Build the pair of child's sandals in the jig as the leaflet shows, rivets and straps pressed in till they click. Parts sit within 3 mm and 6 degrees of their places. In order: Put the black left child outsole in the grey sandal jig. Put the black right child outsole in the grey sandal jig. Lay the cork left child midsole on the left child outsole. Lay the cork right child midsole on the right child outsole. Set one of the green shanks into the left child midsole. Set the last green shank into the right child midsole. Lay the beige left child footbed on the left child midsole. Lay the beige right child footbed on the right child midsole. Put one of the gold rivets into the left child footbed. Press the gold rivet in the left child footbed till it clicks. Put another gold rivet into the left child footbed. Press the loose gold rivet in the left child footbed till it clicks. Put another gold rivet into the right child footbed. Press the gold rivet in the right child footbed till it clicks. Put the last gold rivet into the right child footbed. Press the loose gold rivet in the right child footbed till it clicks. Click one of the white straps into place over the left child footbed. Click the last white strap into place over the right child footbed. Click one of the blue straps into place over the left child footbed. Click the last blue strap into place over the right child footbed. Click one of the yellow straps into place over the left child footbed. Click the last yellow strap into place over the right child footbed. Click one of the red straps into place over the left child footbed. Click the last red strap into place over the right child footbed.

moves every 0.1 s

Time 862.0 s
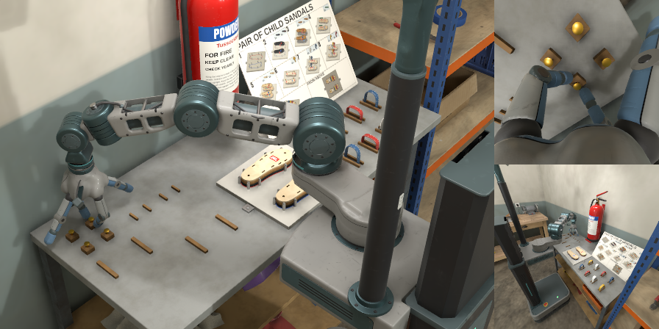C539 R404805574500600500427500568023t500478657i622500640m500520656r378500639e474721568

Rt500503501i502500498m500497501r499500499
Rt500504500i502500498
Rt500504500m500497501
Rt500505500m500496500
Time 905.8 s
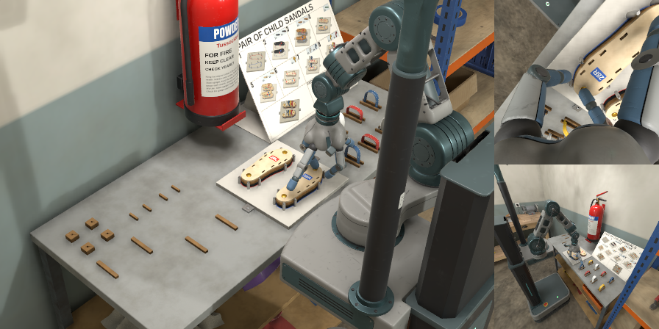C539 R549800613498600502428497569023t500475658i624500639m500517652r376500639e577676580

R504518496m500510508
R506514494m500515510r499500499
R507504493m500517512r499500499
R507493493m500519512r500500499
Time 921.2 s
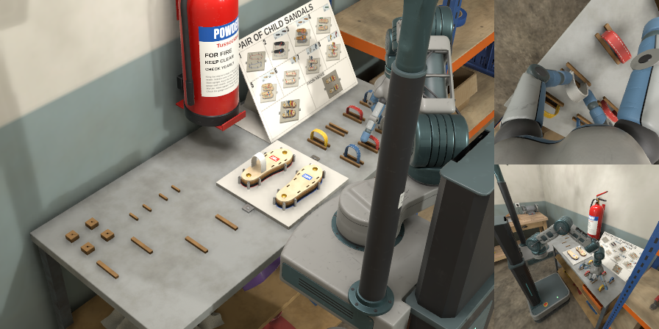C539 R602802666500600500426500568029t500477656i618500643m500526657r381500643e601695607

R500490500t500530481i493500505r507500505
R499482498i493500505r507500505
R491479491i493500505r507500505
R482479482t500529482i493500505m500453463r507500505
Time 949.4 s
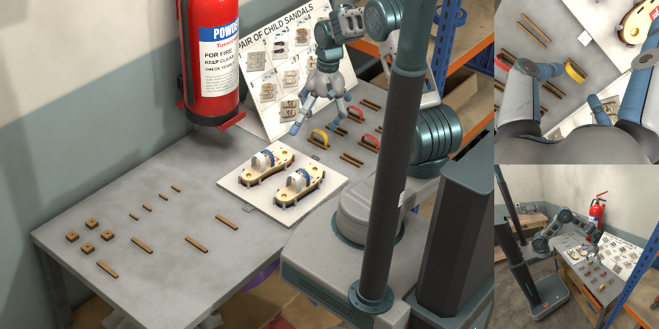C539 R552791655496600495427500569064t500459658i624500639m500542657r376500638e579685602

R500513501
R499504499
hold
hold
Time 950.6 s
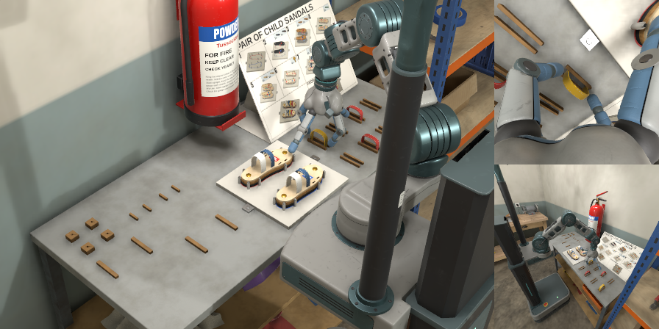C539 R552805654497600496427500568064t500459658i624500639m500542657r376500638e576692608

hold
Rt500505500m500495500
hold
Rt500505500m500495500
Rt500506500m500495500
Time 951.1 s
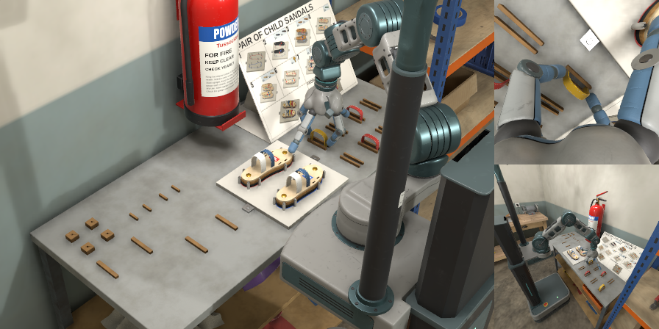C539 R552805654497600496427500568055t500463658i624500639m500537657r376500638e576691608

Rt500505500m500495500
Rt500505500m500495500
Rt500506498m500491497
Rt500519492i497500502m500471487r503500502
Rt500530483i494500505m500455472r506500505
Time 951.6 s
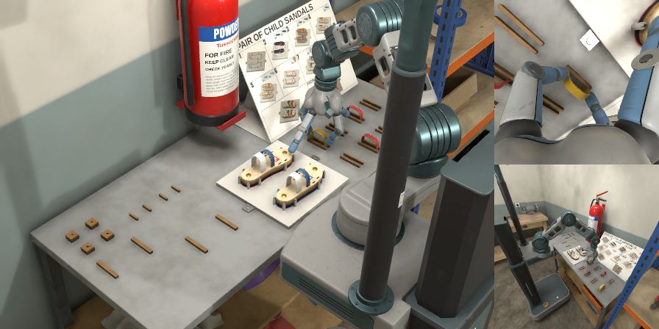C539 R552805654497600496427500568046t500469657i623500639m500534657r377500639e576691608

Rt500533481i493500506m500451467r507500506
R499499500i493500505m500451466r507500505
R499491500i493500505m500450466r507500505
R499483499i493500505r507500505
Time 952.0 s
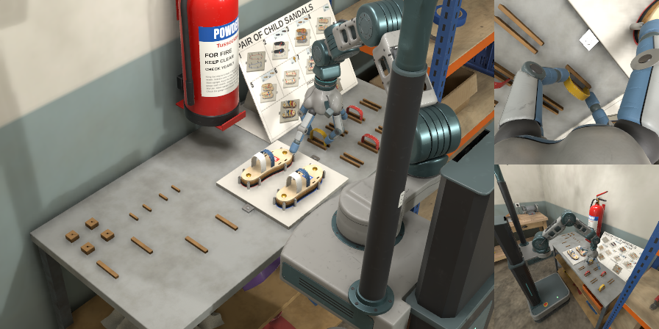C539 R552803655497600496427500568044t500471656i615500646m500533657r385500646e576691607

R493477493i493500505r507500505
R484476486i493500505r507500505e498488483
R473476478i493500504r507500504
R466478471t500531483i493500504r507500504
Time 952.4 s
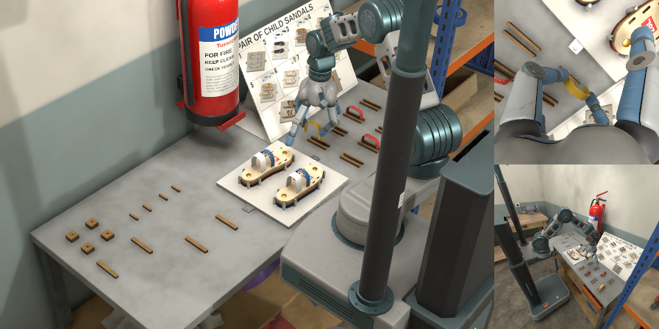C539 R546793649497600496427500568044t500471656i607500651m500533657r393500651e575685600

R461481468500499500500i494500503r507500504
R460484467i494500503m500450465r507500504
R460487466
R461491467i496500502r503500501
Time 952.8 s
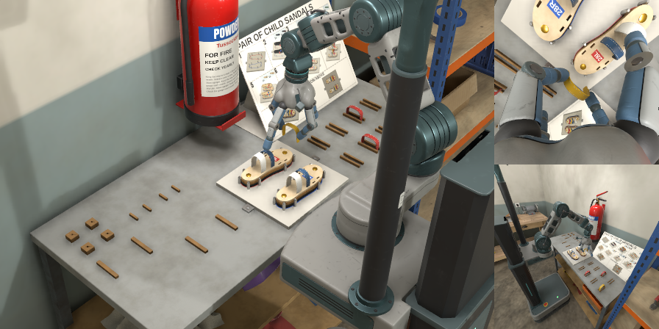C539 R531786637497600497426500568044t500471656i601500654m500533657r400500655e568679592

R468503473e486503492
R477514482e486508498
R489521491
R496521497
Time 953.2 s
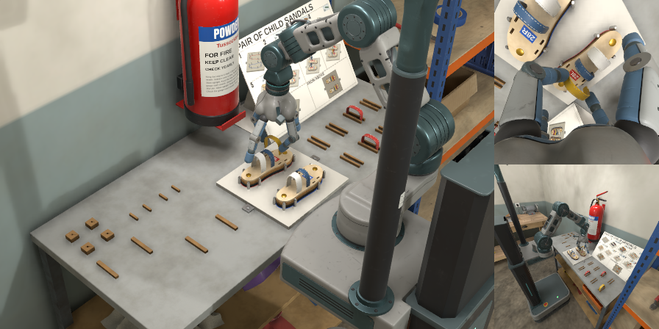C539 R518790627497600497426500568044t500471656i598500656m500533657r402500656e562681590

R501513500
hold
R501501500
hold
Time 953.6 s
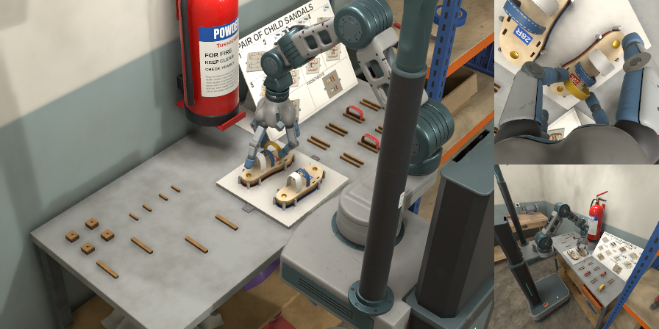C539 R518794626497600497426500568044t500471656i598500656m500533657r402500656e561682592

hold
R500504500501501502500
R501508499502501503500
R501509499
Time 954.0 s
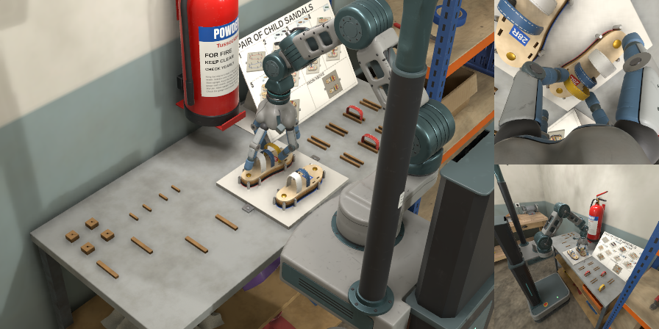C539 R518796626495600498427497568044t500471656i598500656m500533657r402500656e562682591

R500508500501500501500
hold
R500502500
hold
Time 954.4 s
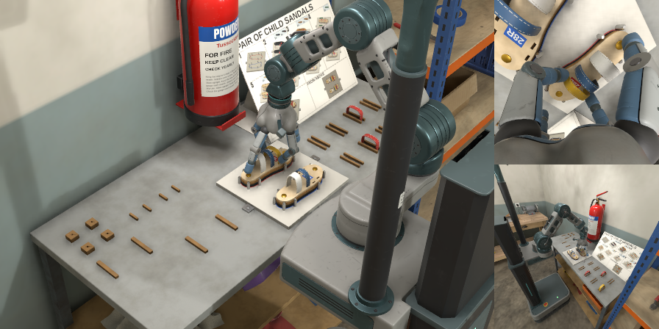C539 R518798626494600499427496568044t500471656i598500656m500533657r402500656e561683592

hold
R500504500
R500508500
R500510500
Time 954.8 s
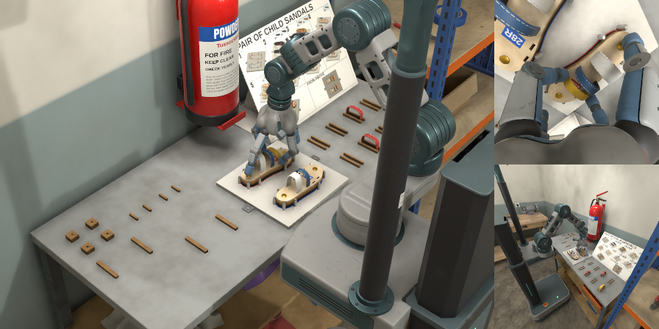C539 R518799626494600499427496568044t500470656i598500656m500533657r402500656e561684592

R500512500
R500515500t500532482m500451467
R500517500
R500517500
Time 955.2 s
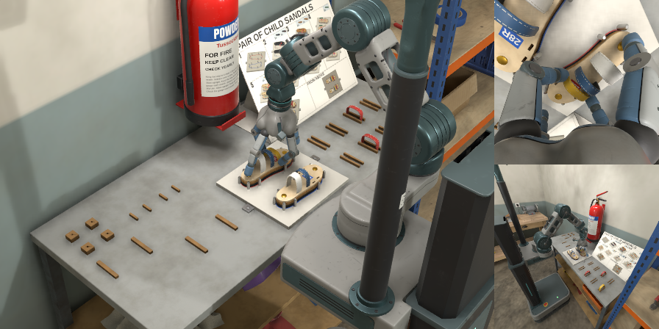C539 R518800626493600499427495568044t500470655i598500656m500533657r402500656e560684593

R500516500
R501510500
R501503500
R501499500
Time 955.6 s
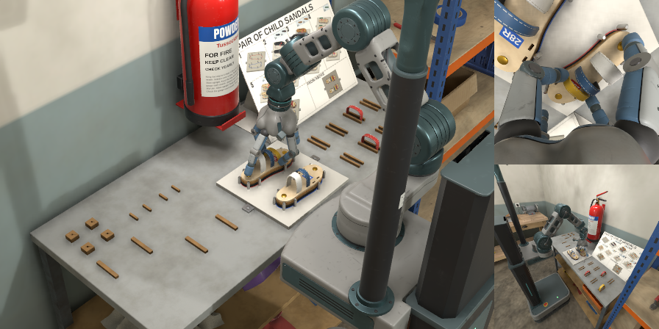C539 R518799626493600499427496568044t500470655i598500656m500533657r402500656e560684593

R501496500
R501496500
R500497500
hold
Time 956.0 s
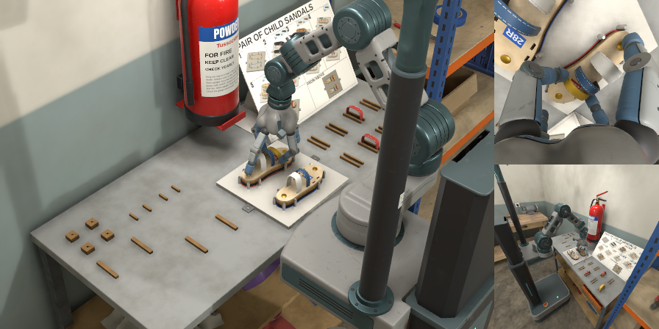C539 R518798626494600499427496568044t500470655i598500656m500533657r402500656e561683592

hold
hold
R500501500
R500503500t500525488m500461478
Rt500509497m500485495
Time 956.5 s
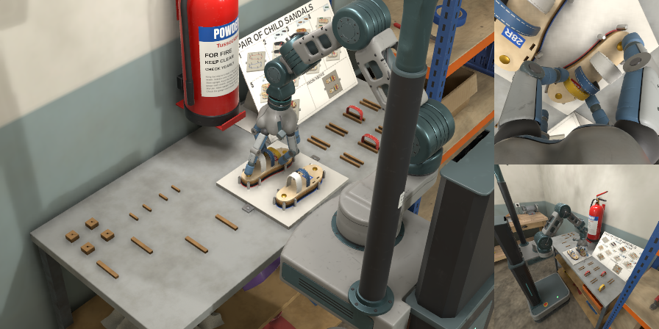C539 R518799626494600499427496568044t500470655i598500656m500533657r402500656e561683592

Rt500499500m500501500
Rt500497500m500503500
Rt500497500m500503500
Rt500498500
hold
Rt500497501i511500494m500502500r489500494
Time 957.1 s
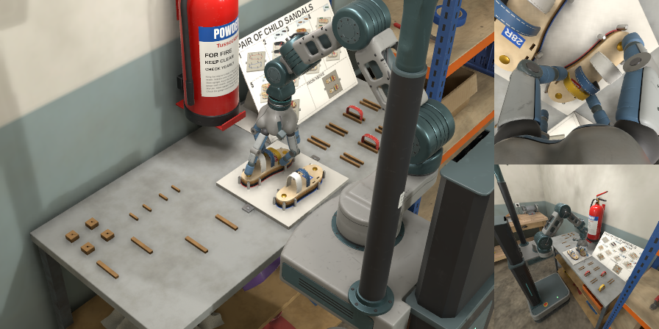C539 R518799626494600499427496568052t500466656i598500656m500537657r402500656e561683592

R500499500t500494501i517500490m500504500r482500490
R500490500t500494501i520500487r482500489
R501480500t500495501i516500489r485500489
R504477502i511500491r491500493
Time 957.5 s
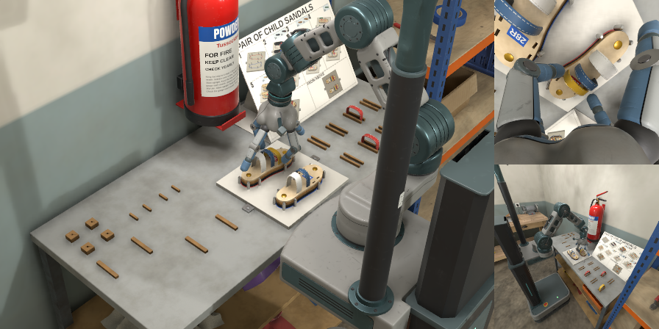C539 R519795626494600499427496568062t500460657i617500644m500541657r384500645e562681591

R510480506r494500494
R522485513i503500497r496500496
R534488520r497500497
R544490525500500499500i501500499e525498501
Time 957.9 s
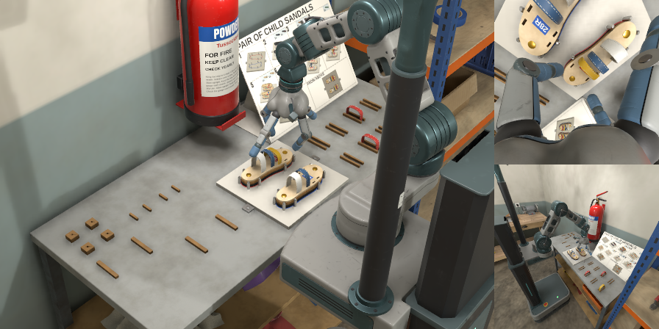C539 R525788630494600499427496568063t500459657i623500639m500541657r378500640e569678590

R548492527i501500499e525500503
R549494528500500499500e524502505
R549495529e523502506
R550496529501500498500e521504506
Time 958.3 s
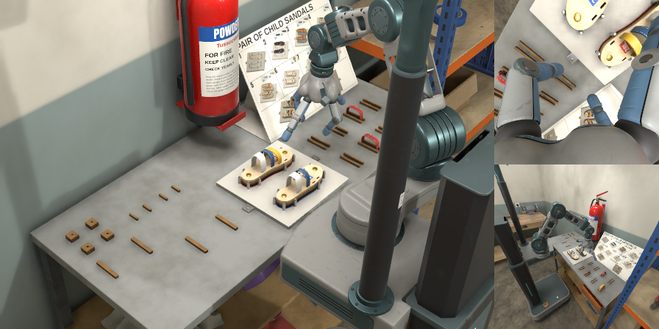C539 R546785642494600499427497568063t500459657i624500638m500541657r376500638e580679592

R550497529
R550499528
R550500529500501499500
R550502529500501498500
